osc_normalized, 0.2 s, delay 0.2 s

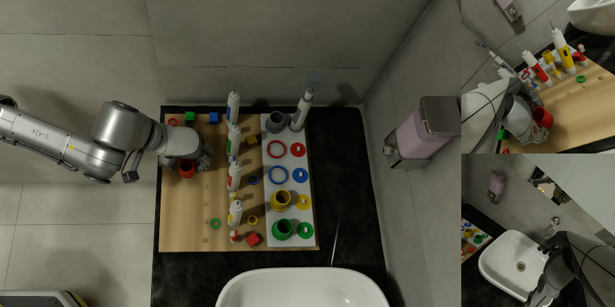R 619 61 388, 0 0 -100, 100 0 0, 104, tips 9 -10 133, 25 112 135, 7 113 135, -11 113 131. L 564 477 46, 0 -1 -100, -98 -19 0, 45, tips 14 -20 134, 26 -81 136, 7 -81 135, -11 -44 72. Camera 622 135 926, 4 39 -92, 100 0 5

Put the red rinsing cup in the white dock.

[0.000, 0.000, 0.000, 0.000, 0.000, 0.000, -1.00, 0.000, 0.000, 0.000, 0.000, 0.000, 0.000, 0.000, 0.000, 0.000, 0.000, 0.000, 0.000, 0.000, 0.000, 0.000, 0.000, 0.000, 0.000, 0.16, -0.001, -0.012, 0.000, 0.000, 0.016, 0.000, 0.000, 0.009, 0.000, 0.000, 0.000, 0.000]
